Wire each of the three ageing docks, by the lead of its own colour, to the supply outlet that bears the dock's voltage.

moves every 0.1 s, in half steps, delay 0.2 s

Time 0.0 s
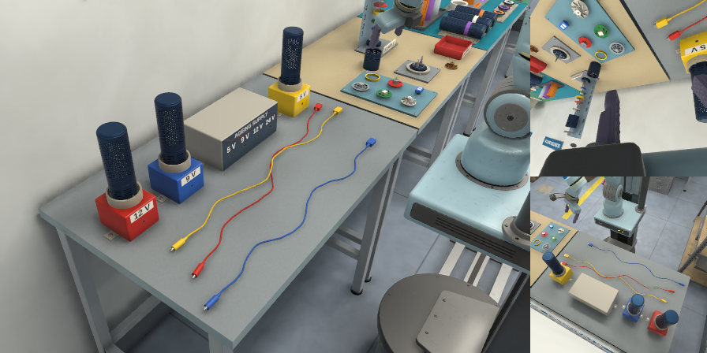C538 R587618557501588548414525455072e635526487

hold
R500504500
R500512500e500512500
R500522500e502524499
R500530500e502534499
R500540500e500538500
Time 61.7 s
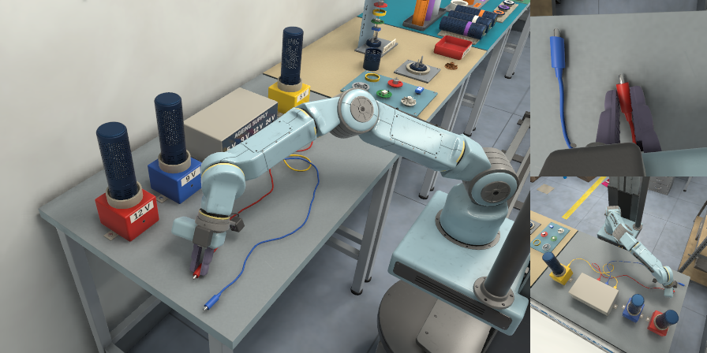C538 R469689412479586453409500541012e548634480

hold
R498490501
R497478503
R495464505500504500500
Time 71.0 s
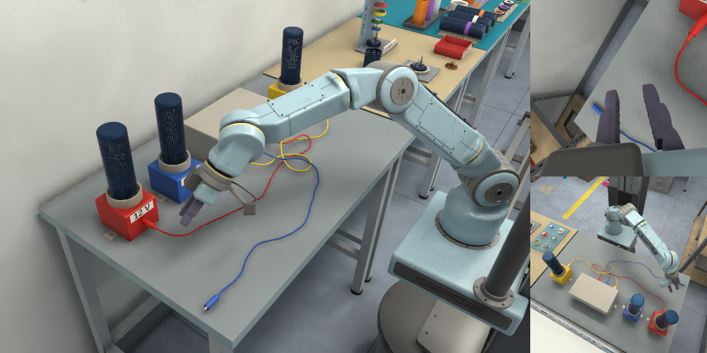C538 R462660418446577467477525594025e563613471

R527514464514466502500
R527518464514466502500
R527520464514466502500
R526524468514466502500
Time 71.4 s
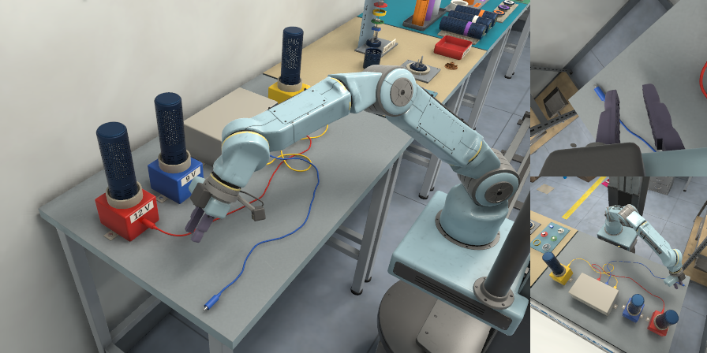C538 R468663409454580462453515587025e562614470

R525526470512466501500
R524530474512466501500
R527538472512470501500
R526544474510476501500
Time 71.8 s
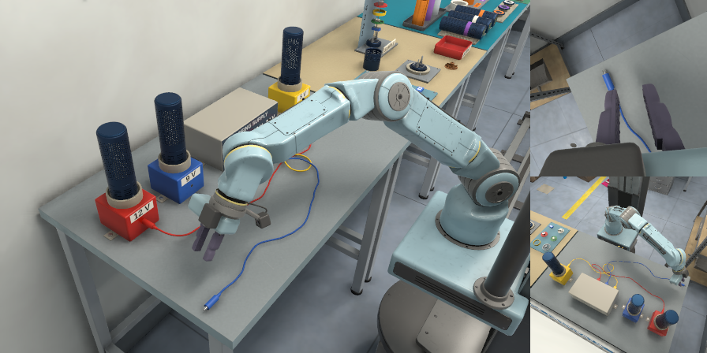C538 R474668402464584459432506573025e560617468

R521540479506486500500
R514528487502494501500
R508512494
hold
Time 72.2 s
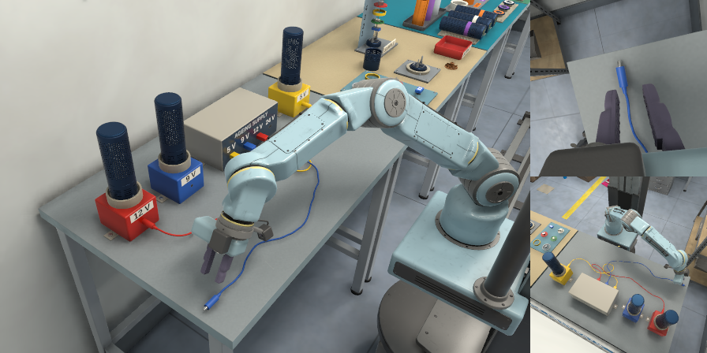C538 R479677396470587460420500560025e558620466

hold
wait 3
R499500502
hold
hold
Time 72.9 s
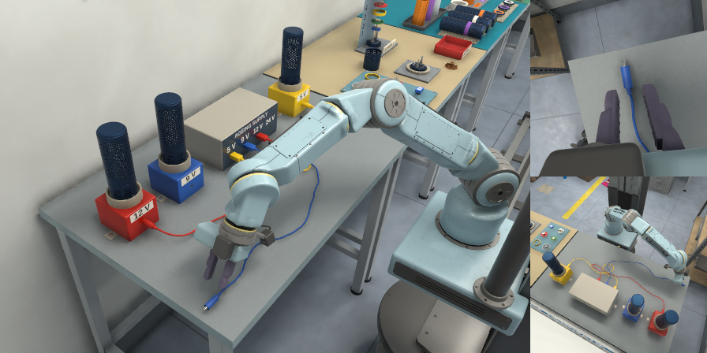C538 R480678396470587460419500559025e558619466

hold
R495506495
R493512490
R490524485
R488530482500502500500
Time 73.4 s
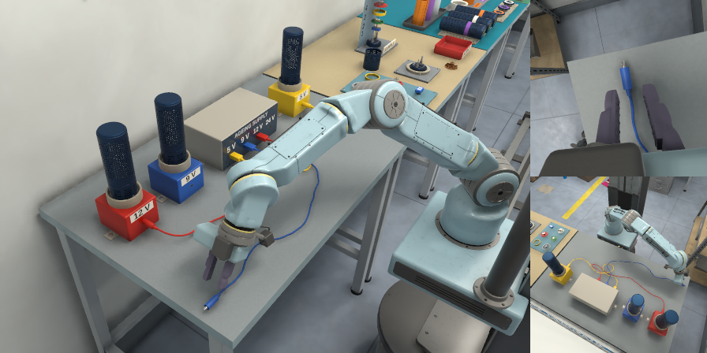C538 R479679395470587460419500559025e558620466

R491534487
R496532493
R498528499
R500522500500500500475
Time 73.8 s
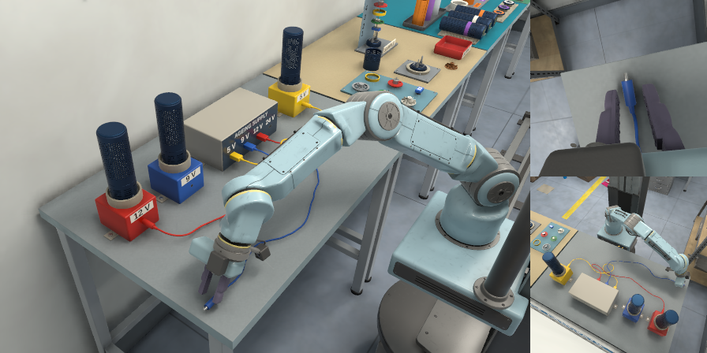C538 R478686392470587460420500560025e556625463

hold
R497504503
R497500503
R495500503
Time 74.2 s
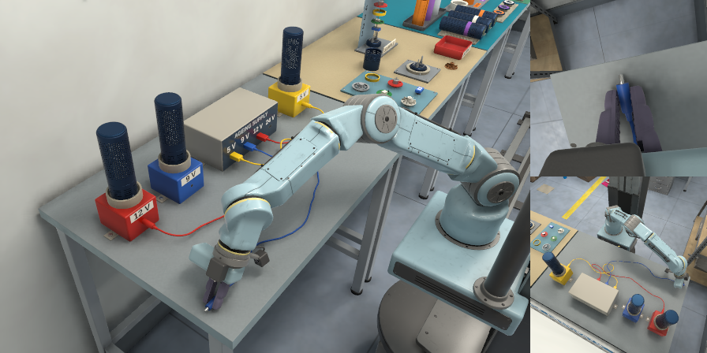C538 R477689392470587460420500560012e555626463

hold
hold
hold
R499490504
R498476508
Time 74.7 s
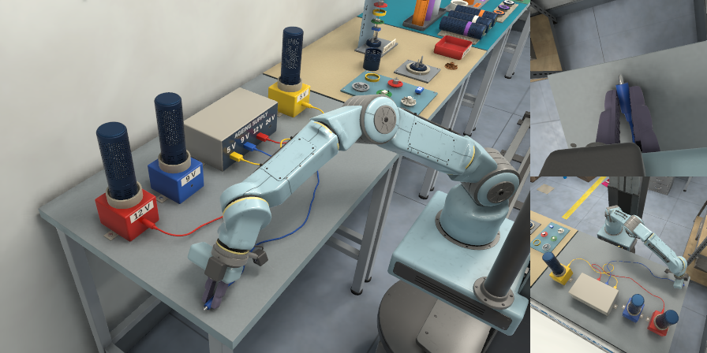C538 R477689393470587460420500560011e554627463

R499454512500502500500
R499438518500508500500
R497432526500520500500
R496438530501530498500
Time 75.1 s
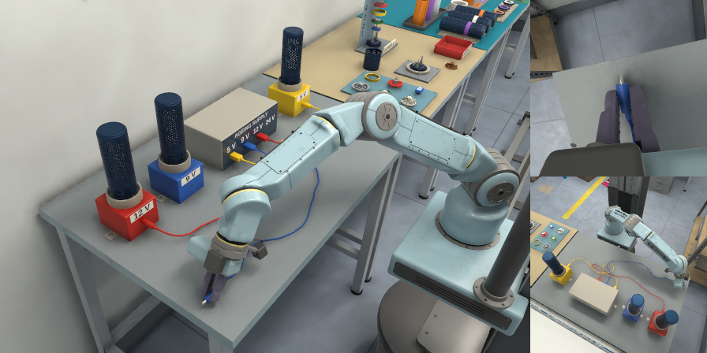C538 R476684394470587460420500560011e555625464

R496446534501536498500
R495452540500538500500
R495460546500538500500e526468505
R496466551502538499500e523472507
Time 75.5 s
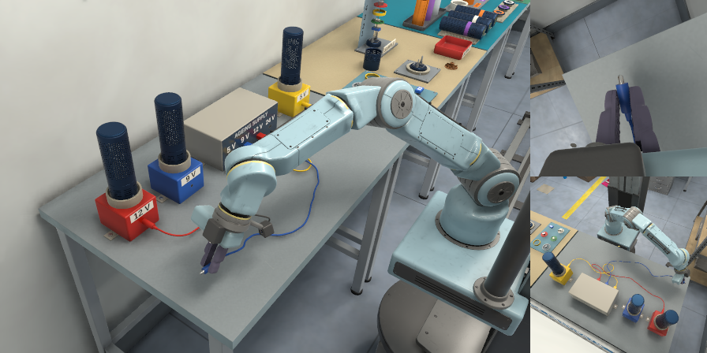C538 R476670401463587467434501575011e561616464

R497474555502538499500
R498480558501538498500
R498486560500538500500
R497492562500538500500
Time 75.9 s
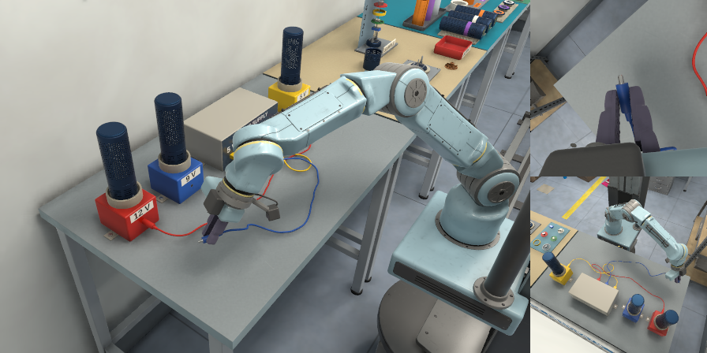C538 R475663410456587478455501590011e567609465

R499496562501536498500
R498498564502536499500
R499502562502538499500
R499504562500540500500
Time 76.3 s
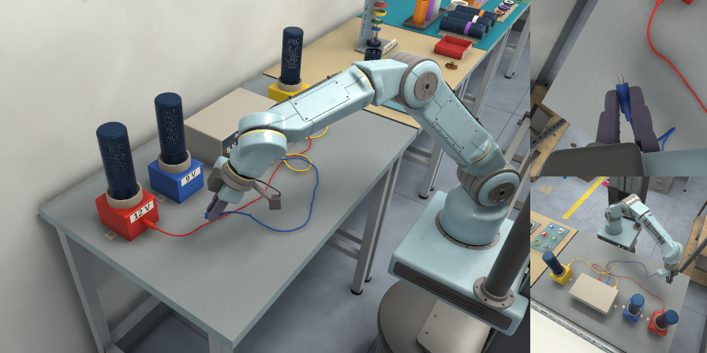C538 R474661425452587492487501599011e571605466

R496506563500538500500
R496506563501538498500
R495510563501538498500
R493514560501538498500
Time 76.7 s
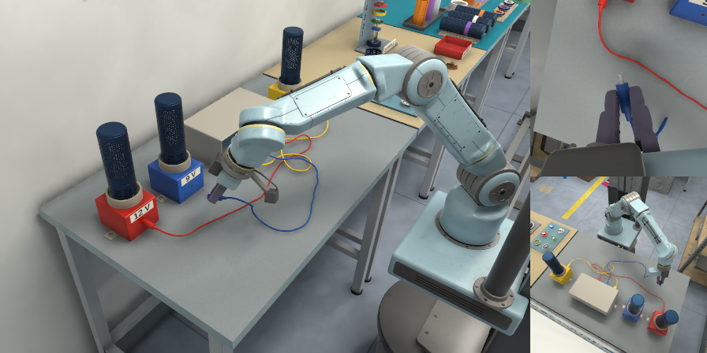C538 R474661437452588505512501599011e573603466

R492518558502538499500
R490522557502536501500
R486528556500530500500
R483534553500524500500
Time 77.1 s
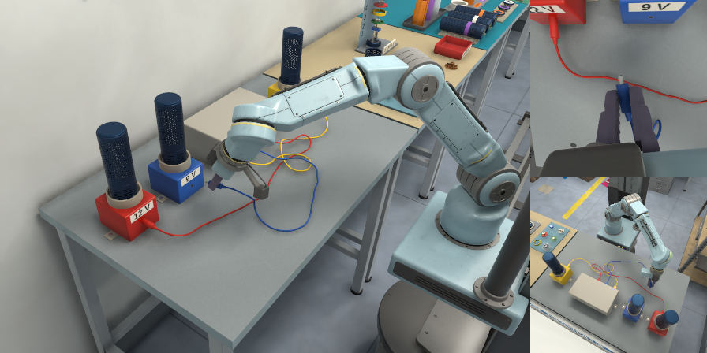C538 R473664453457588521544500590011e572605465

R485530539500514500500
R491518523
R495508511
hold
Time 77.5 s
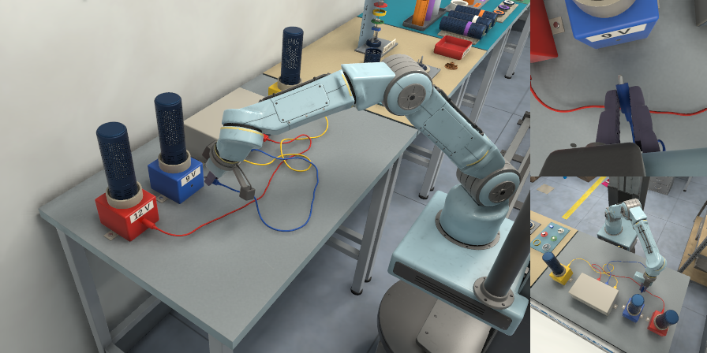C538 R470671463462588528559500581011e567609466

hold
hold
hold
R500510500
R496522501
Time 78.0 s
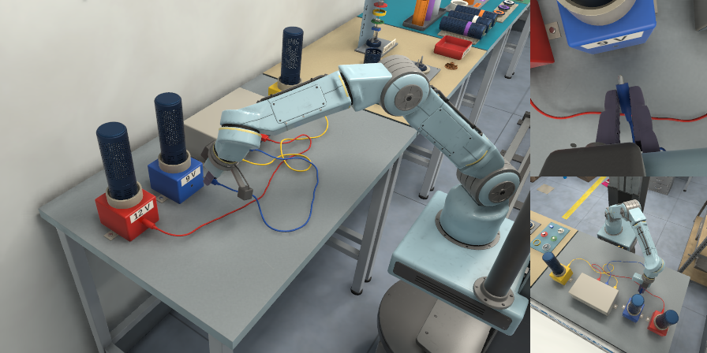C538 R469672465462588528559500581011e567609467

R491536504502500501500
R486544506503500503500
R483540508
R482528512
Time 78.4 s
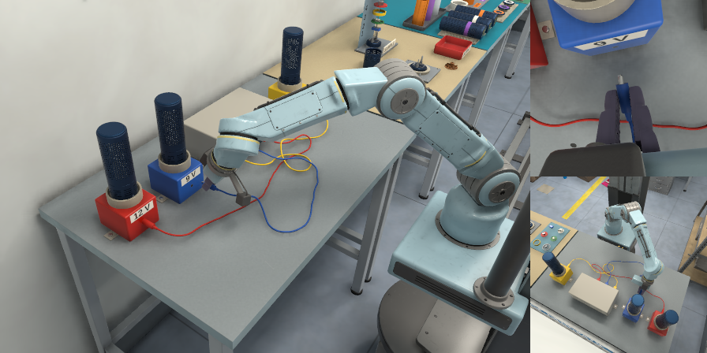C538 R468678466461588529559500581011e565611466

R481512515
R479504515
R482500513
R487500511
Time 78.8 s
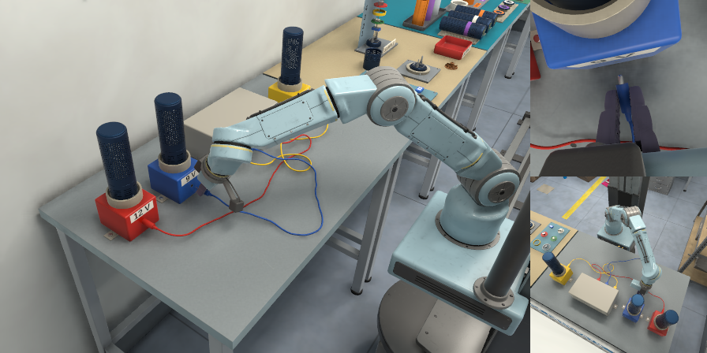C538 R464683468460587529559500581011e561615467

R490500507
R490500507
R488500511
R488500513
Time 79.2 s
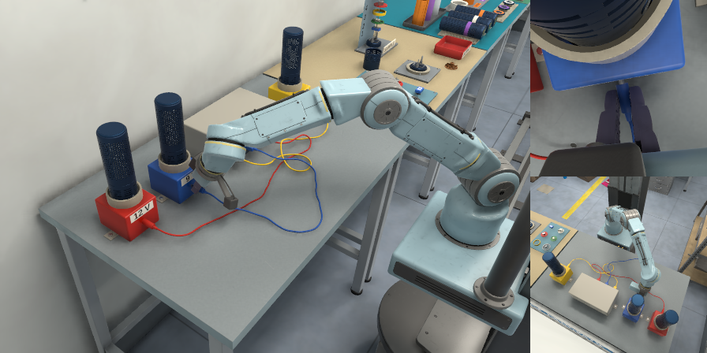C538 R461683470461587529559500581011e559618468

R485500516
R487500517
R489500516
hold
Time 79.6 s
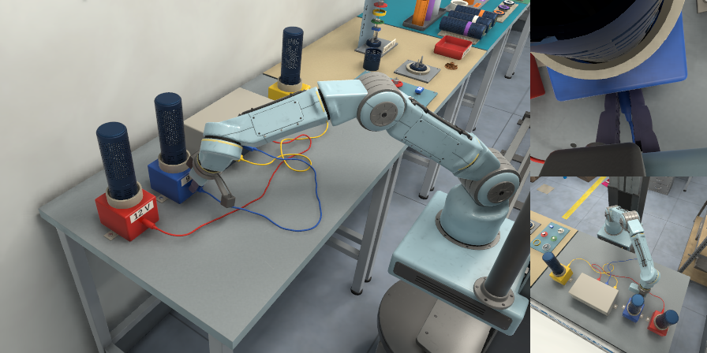C538 R459683471461588528559500581011e558620469

hold
R493500509
R499500504
R501500502
R502498501
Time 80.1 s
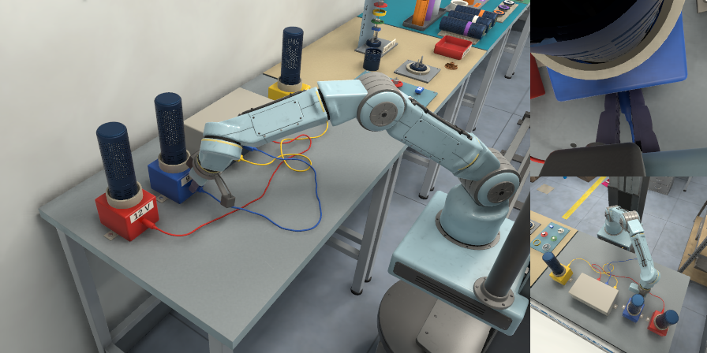C538 R459683471461588528559500581011e558620469

hold
hold
R504498501500502500513
hold
hold
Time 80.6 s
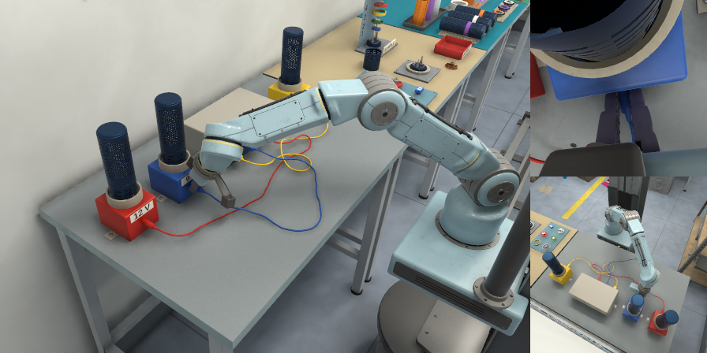C538 R459683471460587529559500581011e558619469

R502500501
R500500500
R499500498
R499496496
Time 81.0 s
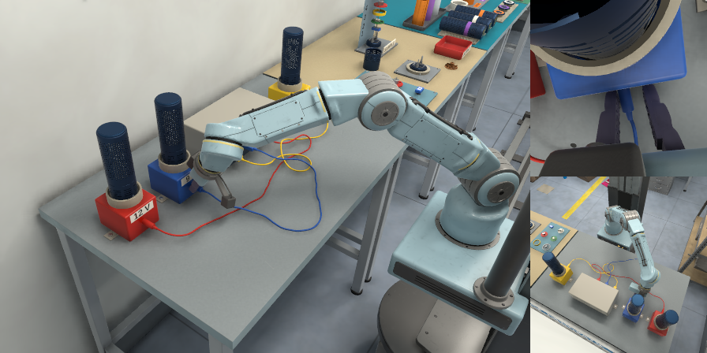C538 R459683471460587529559500581025e558619468

R504488495
R509474492
R514460487
R521450485500500500520
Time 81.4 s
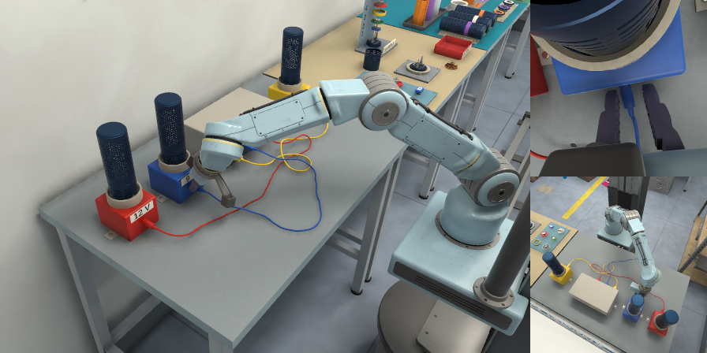C538 R460681470461587529559500580025e558619468

R526446482
R529444479
R534444474
R544440469
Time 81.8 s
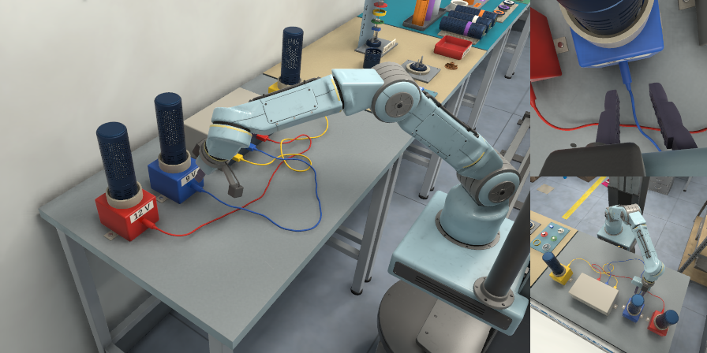C538 R464671467460587529559500580031e563613467

R552440463
R552444463
R544454469
R534466476
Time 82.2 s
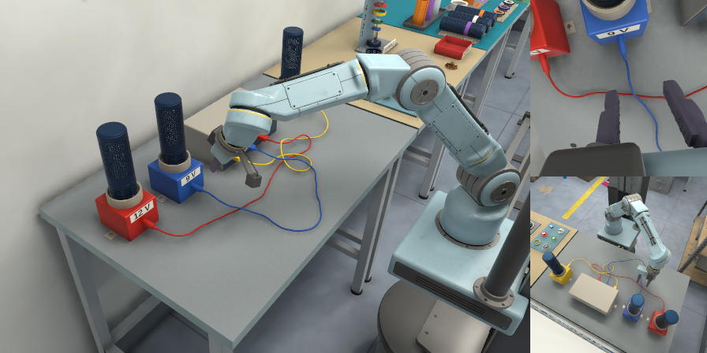C538 R475657459460587529559500580045e572604464

R521480485
R511490491
hold
hold
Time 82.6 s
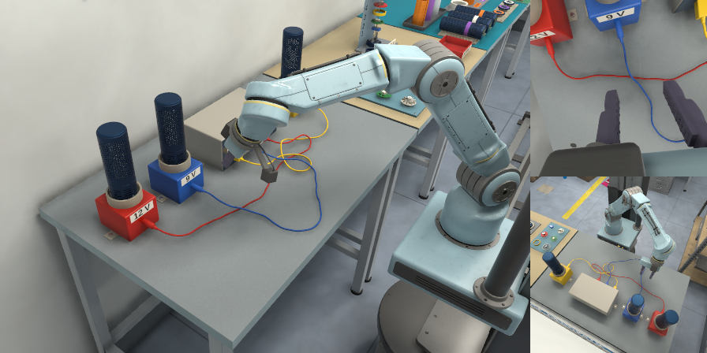C538 R481650455460587529559500580045e579599462

hold
R500500500
hold
hold
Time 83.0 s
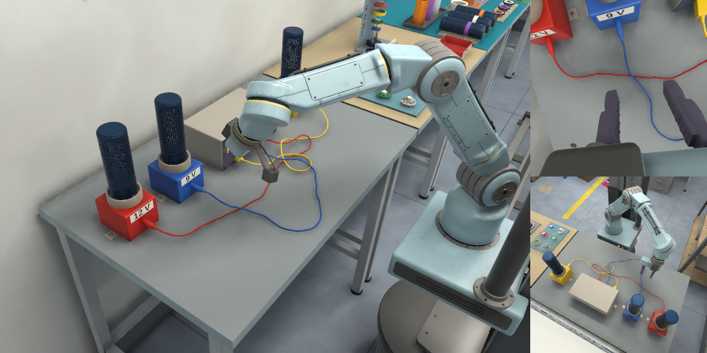C538 R481650454461587529559500580045e580599462

hold
hold
hold
hold
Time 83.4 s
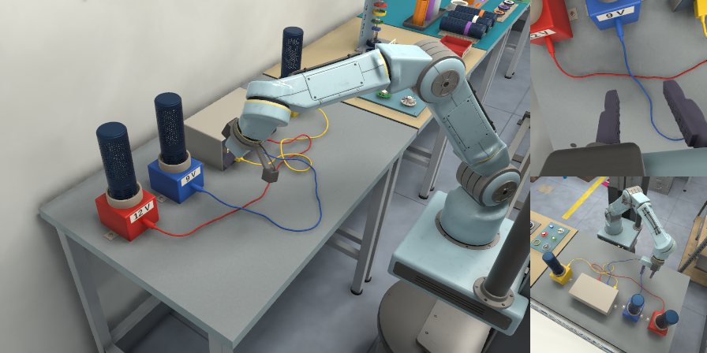C538 R481650454461587529559500580045e580599462

done
